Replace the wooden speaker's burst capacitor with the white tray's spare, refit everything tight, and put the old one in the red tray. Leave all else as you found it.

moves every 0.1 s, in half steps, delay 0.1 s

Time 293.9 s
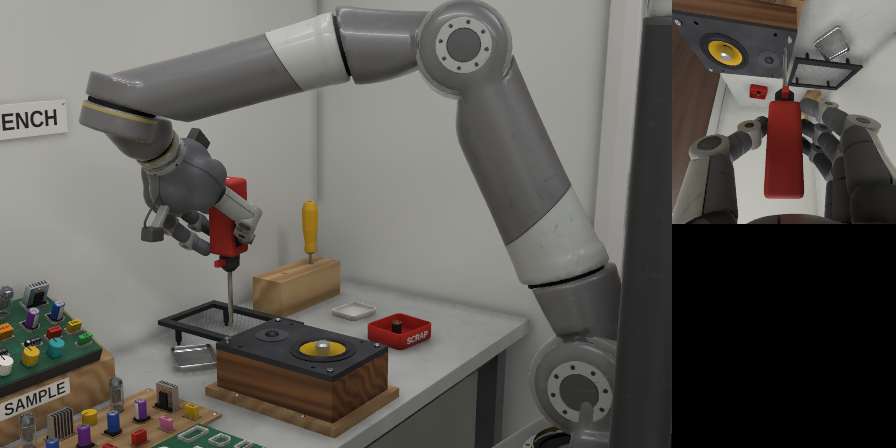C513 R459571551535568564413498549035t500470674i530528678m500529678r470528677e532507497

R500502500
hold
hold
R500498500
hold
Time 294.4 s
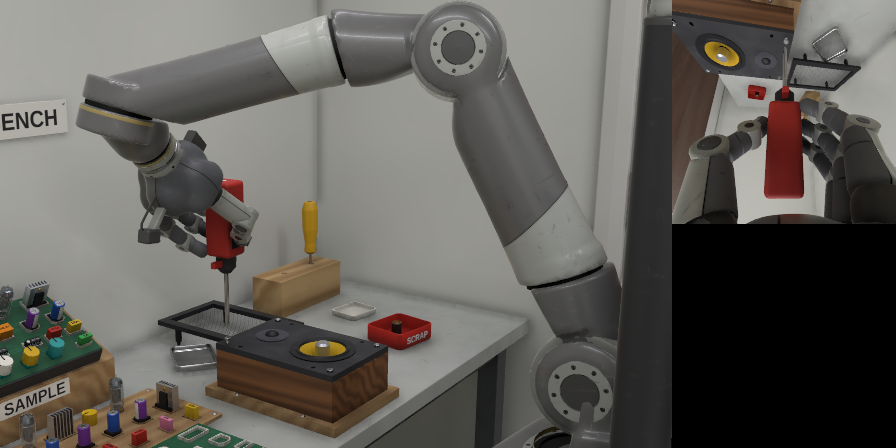C513 R459572551534568564413498549035t500470674i530528678m500529678r470528678e532507497

hold
hold
R500508502
R499516504
R501518504
R500514502
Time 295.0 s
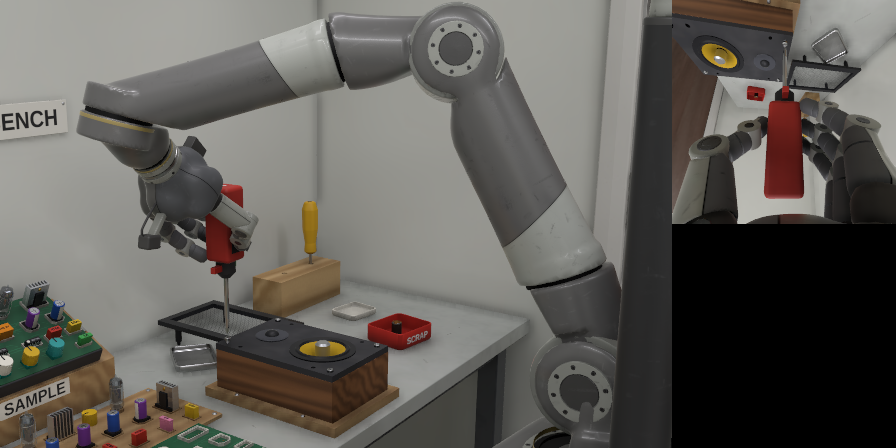C513 R459575552534568564413498549035t500470674i530528678m500529678r470528678e531508498

R500514500
R500516500
R500516500
R500516500
hold
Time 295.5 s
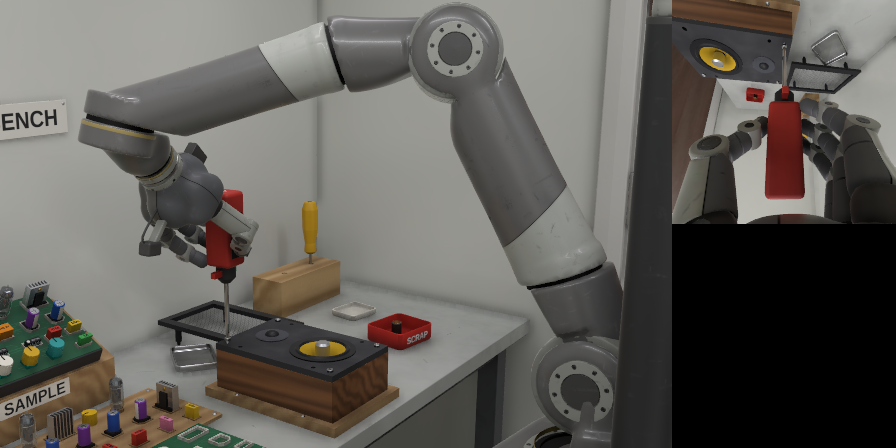C513 R459576552534568565413497549035t500471674i530528678m500529678r470528678e531508498

hold
hold
R500516502
hold
R500516500
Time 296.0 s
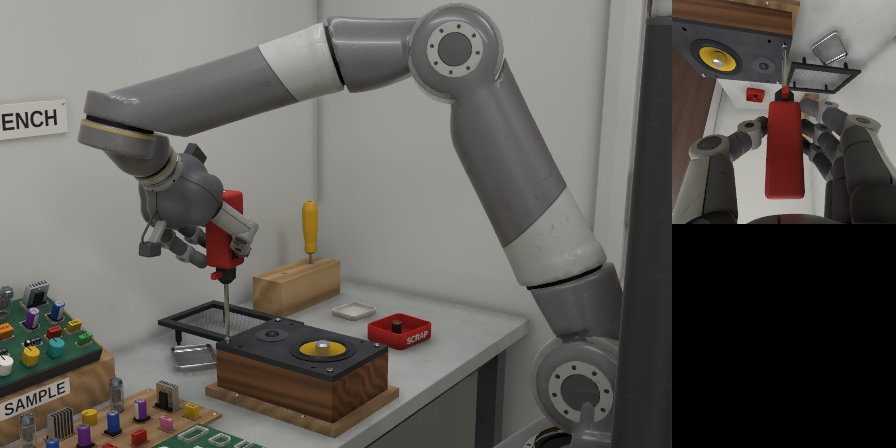C513 R459576552534568565413497549035t500471674i530528678m500529678r470528678e531508498

R500516500
hold
hold
hold
hold
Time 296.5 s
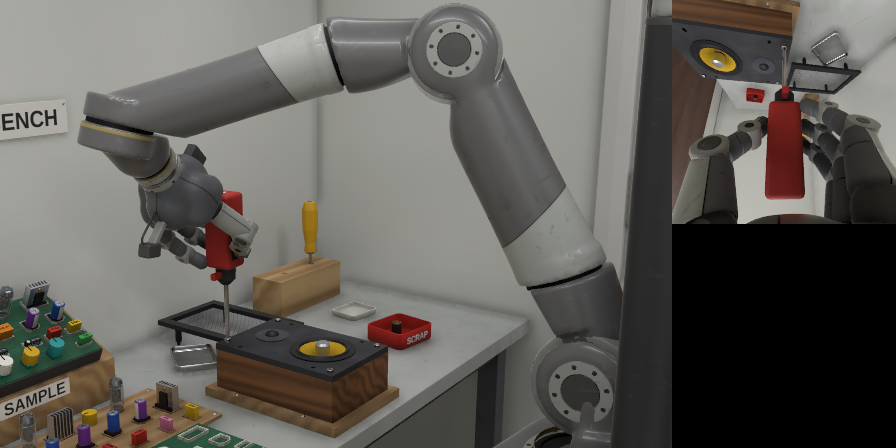C513 R459576552534568565413497549035t500471674i530528678m500529678r470528678e531508498

R502516501
hold
hold
R500516502
hold
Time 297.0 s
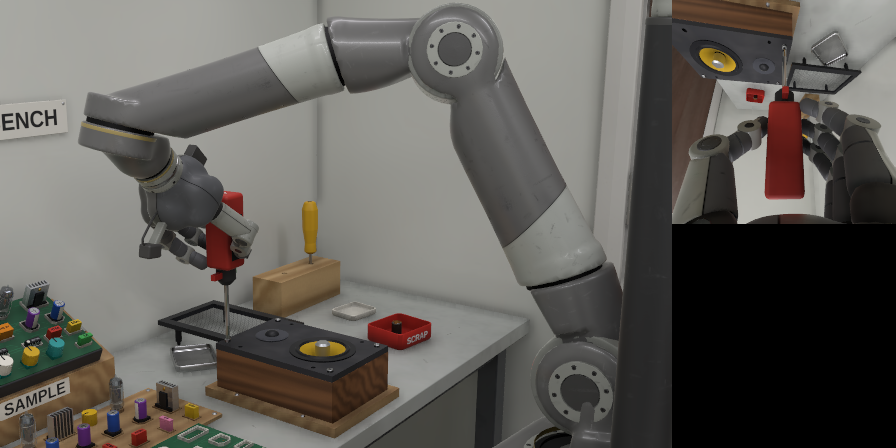C513 R459576552534568565413497549035t500471674i530528678m500529678r470528678e531508498

hold
hold
hold
hold
R500516502
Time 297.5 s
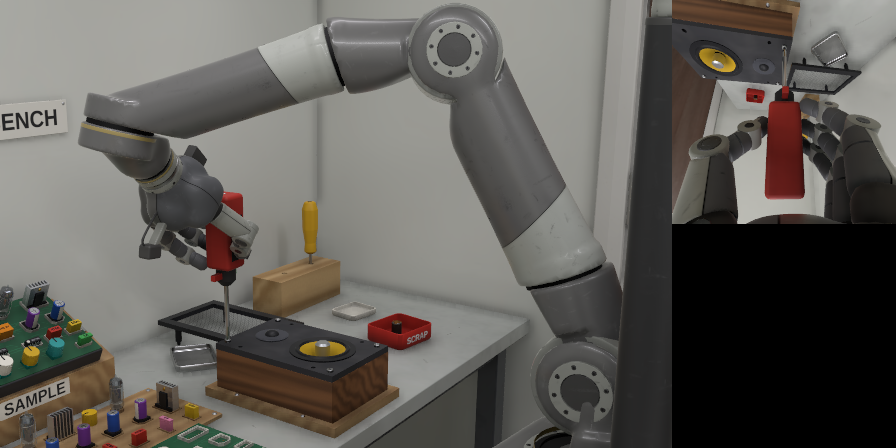C513 R459577552534568565413497549035t500471674i530528678m500529678r470528678e531508498

hold
hold
hold
hold
hold
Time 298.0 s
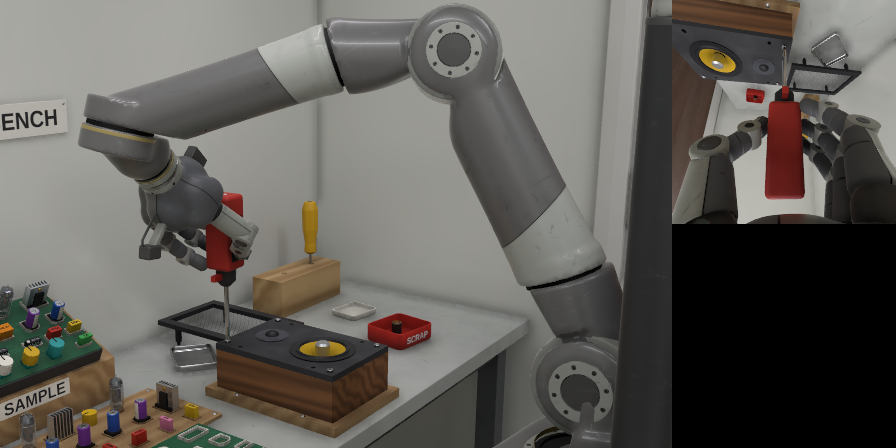C513 R459577552534568565413497549035t500471674i530528678m500529678r470528678e531508498

hold
hold
hold
hold
Ri500481494
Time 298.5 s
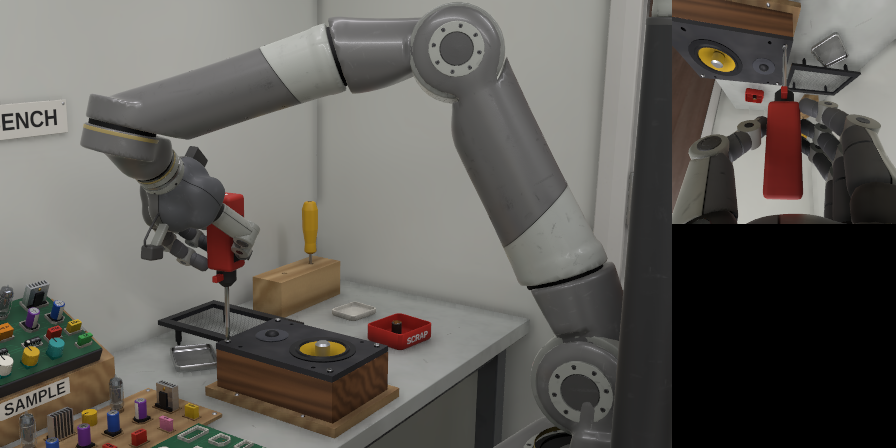C513 R459577552533568565412498547035t500470674i530527677m500528677r470527678e531508498

R500510500
R500502500
R500500500500500500500
R500498500500494502500
R502496500500492502500
R502494500500492500500
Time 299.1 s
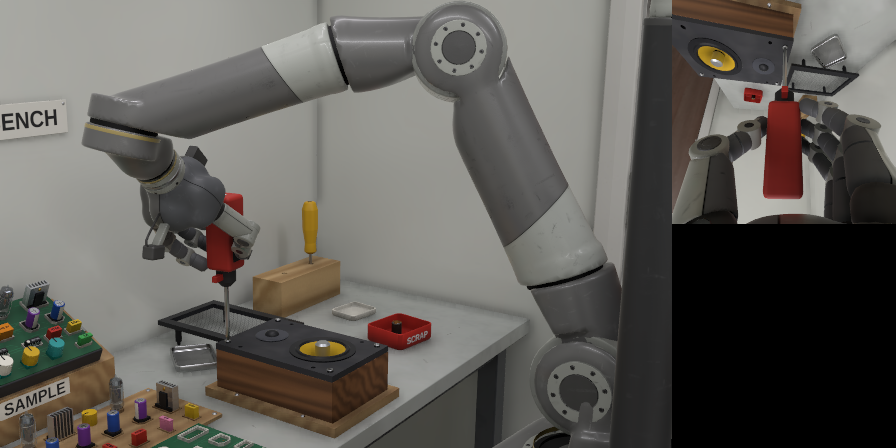C513 R459577552531569566410498544035t500470674i530528677m500529677r470527678e534507497

R500488500500492500500
R500484500
R502478501502498501500
R501470506502496500500
R506470525500488500500
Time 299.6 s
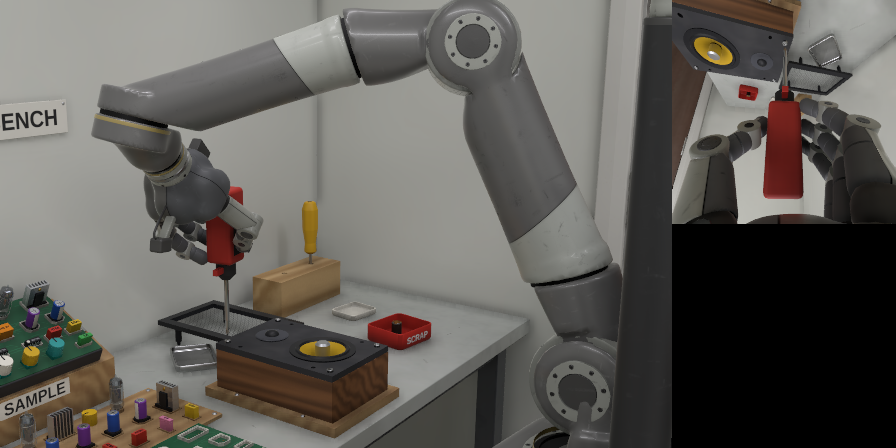C513 R459573552527568568408497539035t500470674i530528678m500529677r470527678e537505495

R512484557500478500500
R520498584500468500500
R521504598500460500500
R523502604500458502500
R521502606500458502500
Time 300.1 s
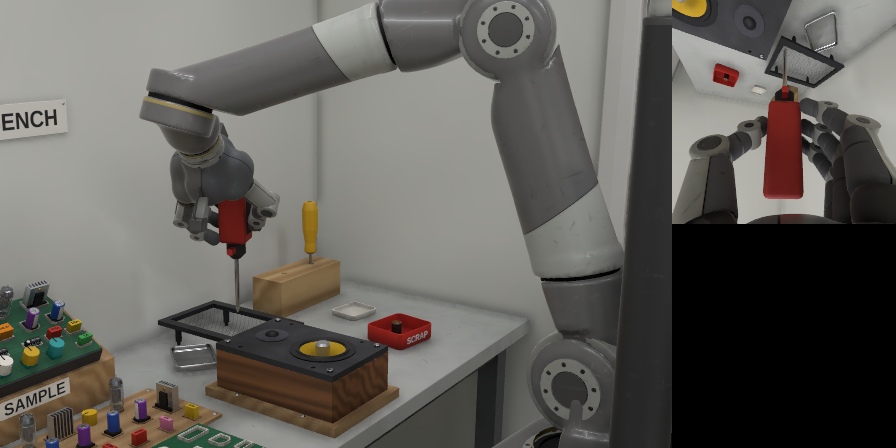C513 R462571572508568573401498513035t500470674i530528678m500529677r470527678e550501494

R521502606500456502500
R523504606500456502500
R523504606500456500500
R521504606500456500500
R520502600500460502500
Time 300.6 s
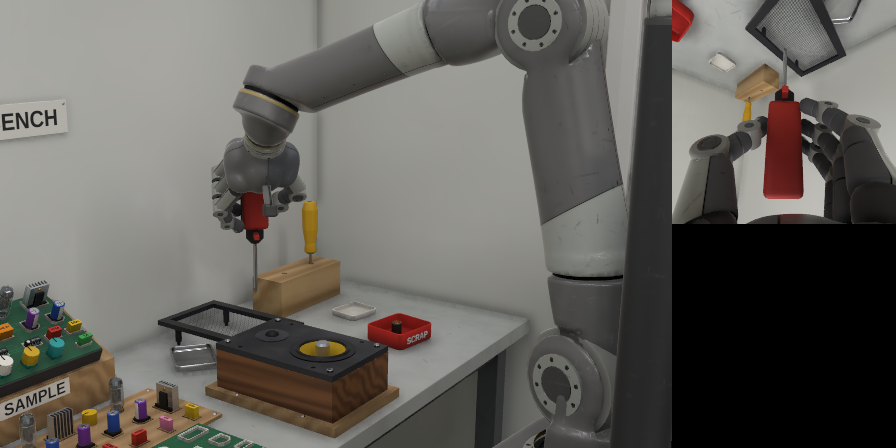C513 R467572601479569570404498473035t500470674i530528678m500529678r470527678e558500495

R519500590500464502500
R517500580500468502500
R515500579500470502500e524516566
R515502579500470502500
R518502582500468502500
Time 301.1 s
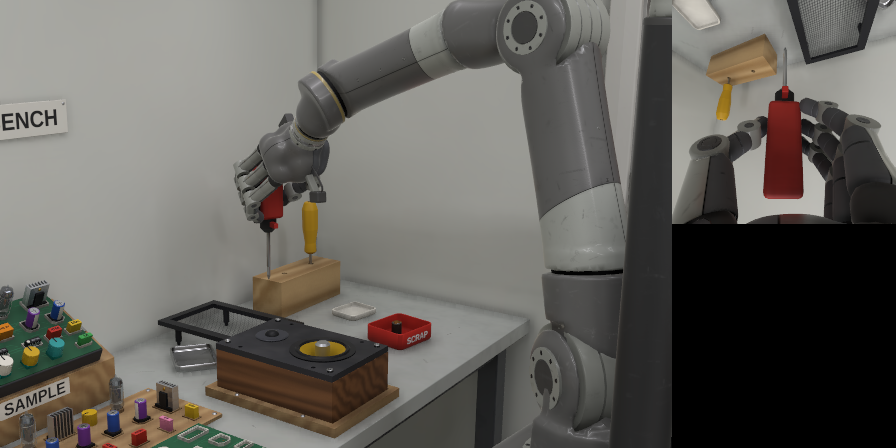C513 R471573623459569560417498445035t500470674i530528678m500529678r470527678e563503511

R517502587500466502500
R516500591502464501500
R517504588500466502500
R517508580500468502500
R511510555500478502500
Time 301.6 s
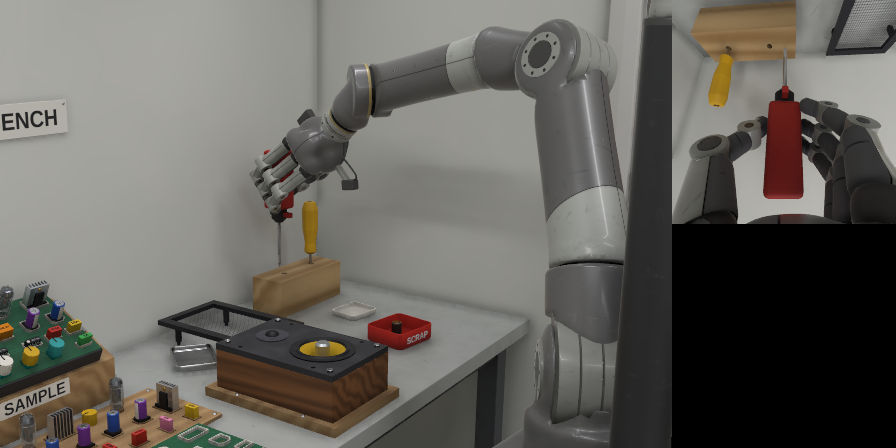C513 R475574647442569544438497422035t500470674i530528678m500529678r470527678e574519540

R504514524500490502500
R499510502
R500504498
R502502500
hold
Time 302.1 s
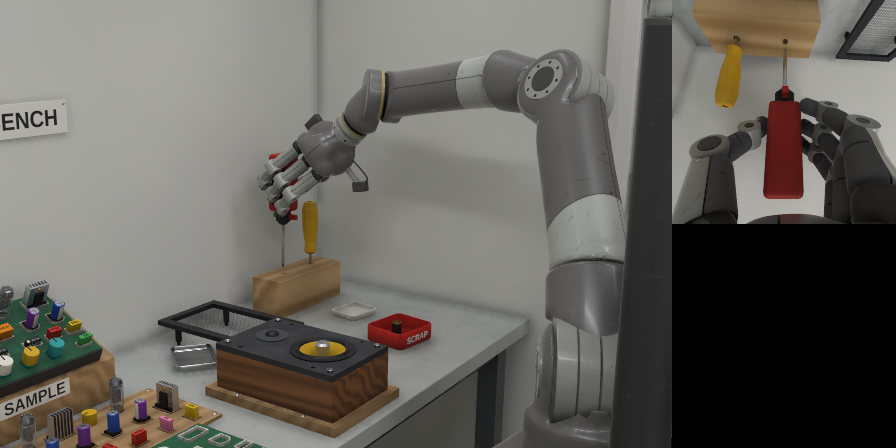C513 R476577652438568539444497417035t500470674i530528678m500529678r470527678e576523544

R500498498
hold
hold
R497516497501500498500
R497536497
R497562497
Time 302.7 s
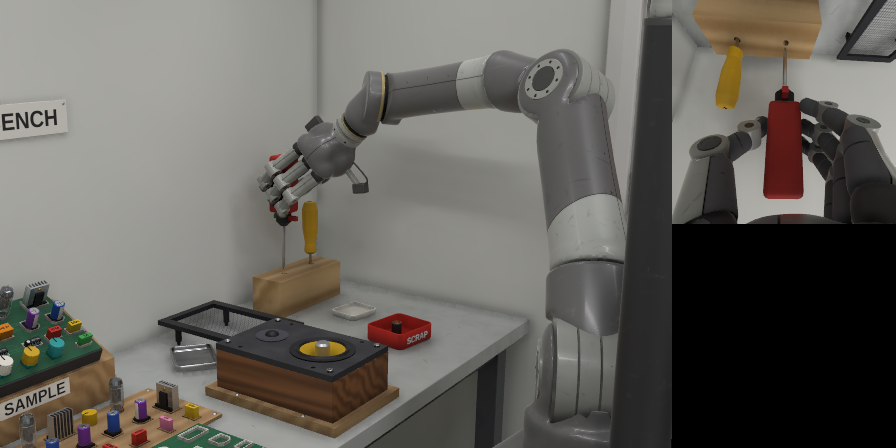C513 R476580652439568540444498417035t500470674i530528678m500529678r470527678e576523545

R502574500
R500564500
R500542498
R500520498
hold
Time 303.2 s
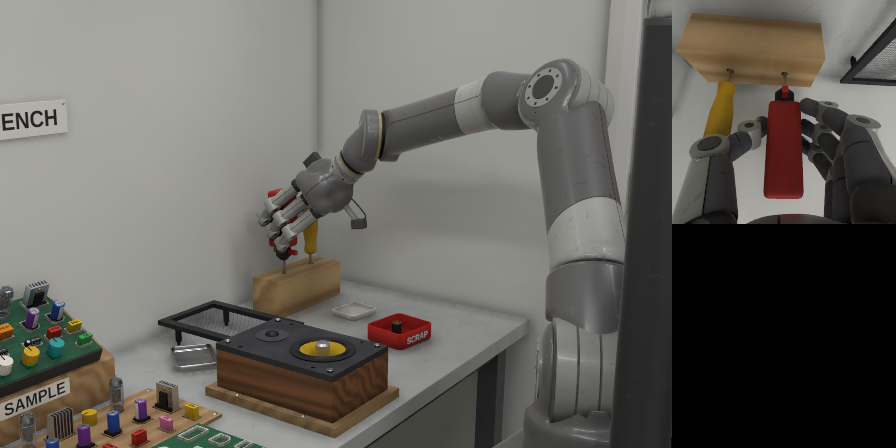C513 R476595652439569540444498417035t500470674i530528678m500529678r470527678e577526548

hold
R500500500t500530488i500485496m500484496r500485495
Rt500510497i500495499m500494499r500495499
Rt500499500i500501500m500501500r500501500
Rt500498500i500502500m500502500r500502500
Rt500497500i500503500m500503500r500503500
Rt500496500i500504500m500504500r500504500
Rt500487501i500512500m500511500r500514500
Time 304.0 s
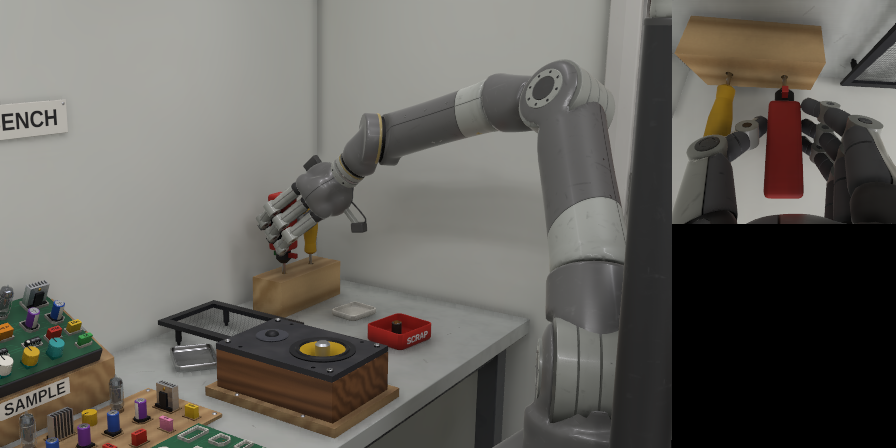C513 R476596652439568540444498417042t500467675i530531678m500532678r470531678e577527548

Rt500487501r500512500
Rt500491501
hold
R502498500
R509490494
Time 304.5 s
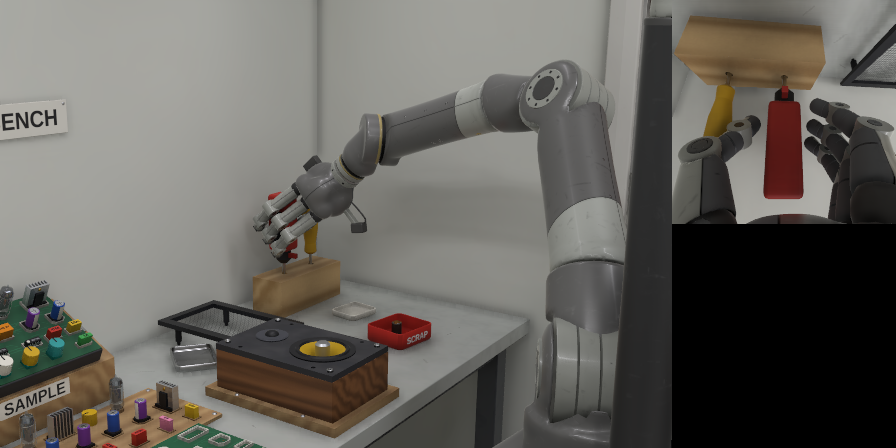C513 R476596652439568540444498417063t500455676i530542678m500542678r470543678e577527548

R518480488
R530466480
R537458475e520468462
R532462478
R523474486
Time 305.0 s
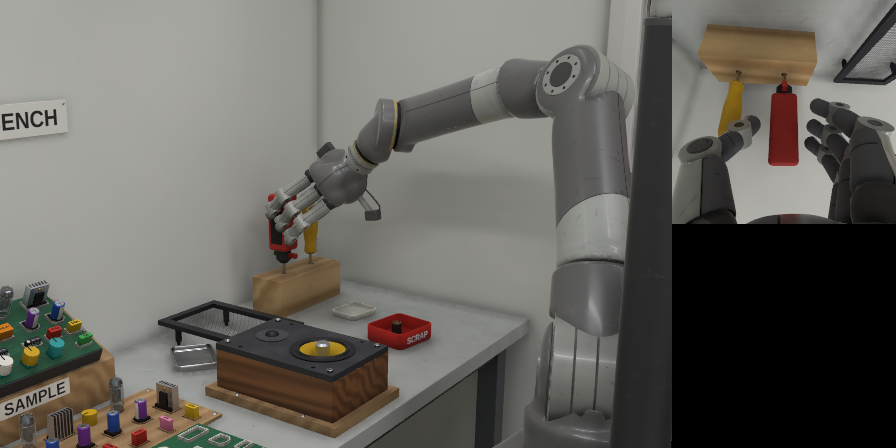C513 R483587646439568540444498417064t500455676i530542678m500542678r470543678e582520540

R511490493
R503496497
hold
hold
R500478502t500496500i500504500m500505500r500504500
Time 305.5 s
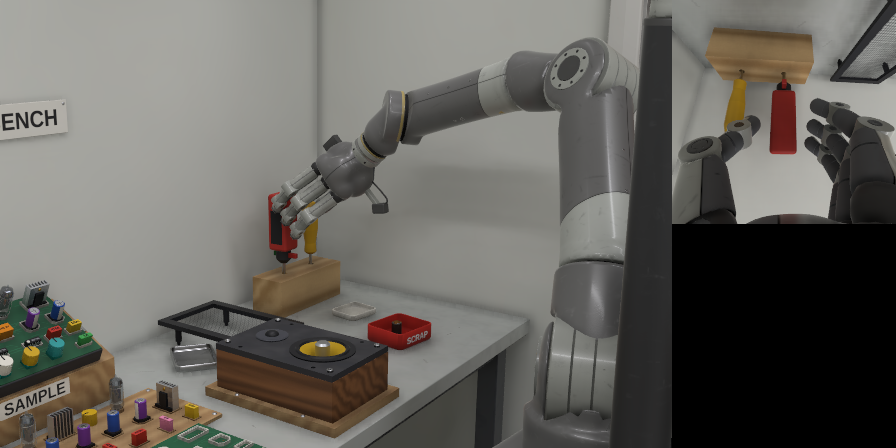C513 R485586646439568540444498417064t500455676i530542678m500542678r470543678e583519539

R498454499500500498500t500487500i500513500m500513500r500512500
R490430486496500493500t500479500i500521500m500521500r500520500
R479420474491500488500t500474500i500526500m500526500r500525500
R460434454485500479500t500475500i500524500m500524500r500527499
R448458436480500468500t500470500i500527500m500527500r500525500
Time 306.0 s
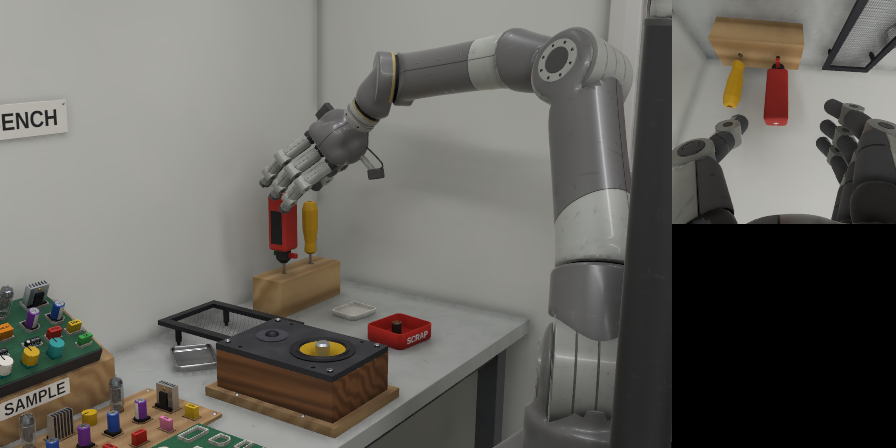C513 R481569640445576535444498417116t500431676i530569679m500569679r470569679e574515534

R442484428477502464500r500515500e417506507
R441502426475502463500t500487499r500511499
R442514430475502463500t500495499
R437518427475502463500
R439526426475502463500
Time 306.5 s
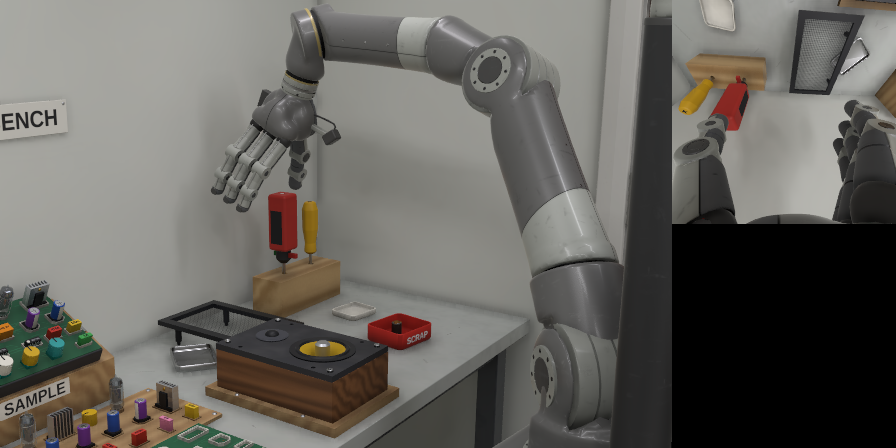C513 R466569620474595516442498418153t500410676i530588678m500588678r470588678e550520538

R442542430475500465500
R448564438480500468500
R460584454486500475500
R477596471490500486500t500501500
R493602487495500495500
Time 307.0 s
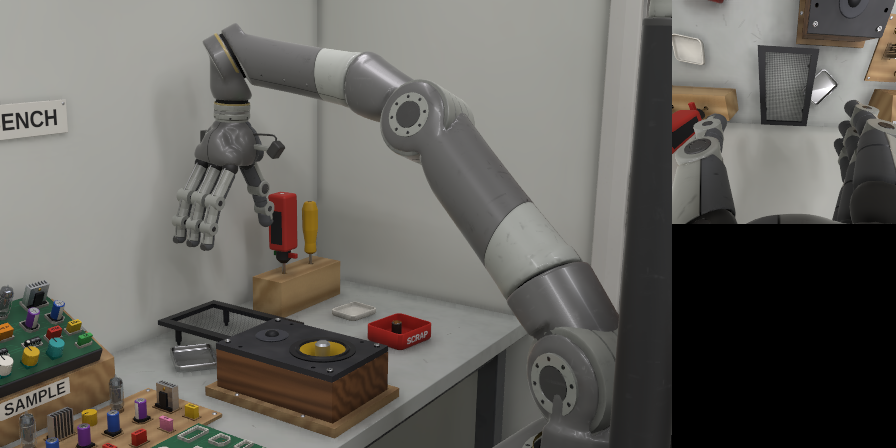C513 R454588606499600500442499419153t500409676i530588678m500588678r470588678e529533541

R499600496498500499500
R500594500
R500574500
R500540500
R500516500e510502508
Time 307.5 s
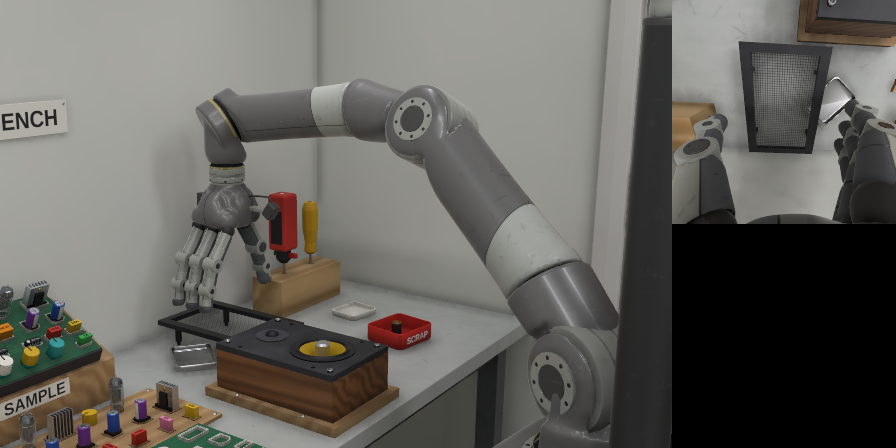C513 R454609605500600499442499419153t500410676i530588678m500588678r470588678e531535544

R500508500
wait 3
R500500500
hold
hold
R500518500
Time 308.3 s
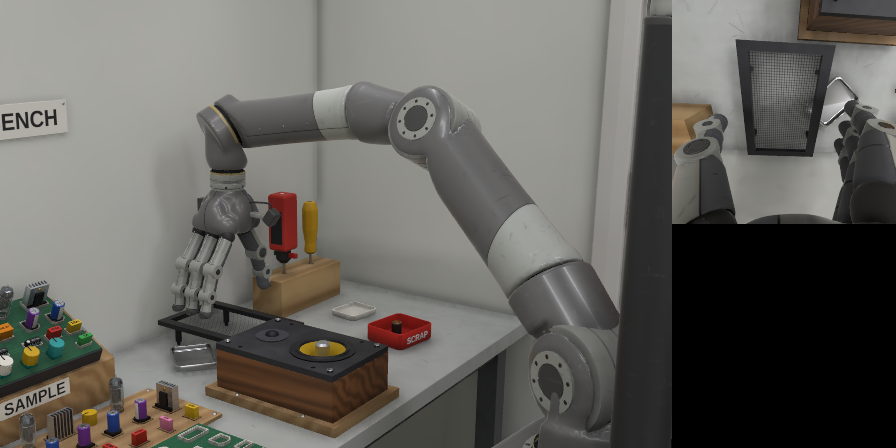C513 R454610605499600499442499419153t500410676i530588678m500588678r470588678e532535545

R500538500
R502550501
R502550501
R500542500
R498528500
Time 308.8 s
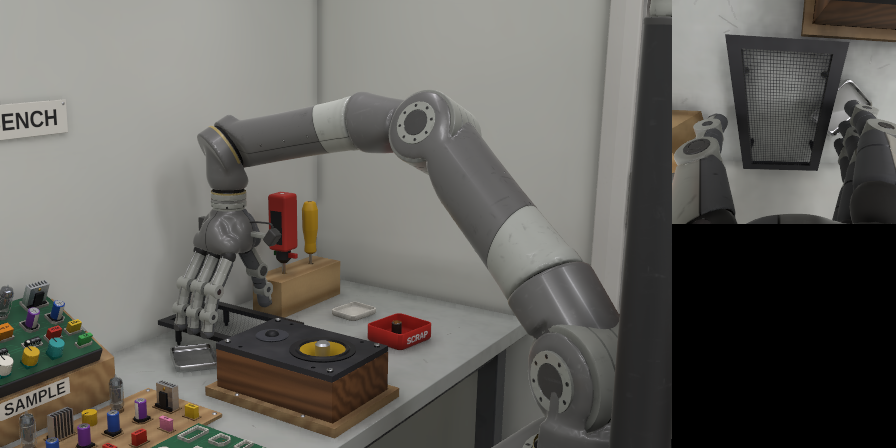C513 R454621605499600499442499419153t500410676i530588678m500588678r470588678e532537547

R500512500
hold
hold
hold
Rt500504500i500496500m500497500r500495500
Rt500512500i500489500m500489500r500487500
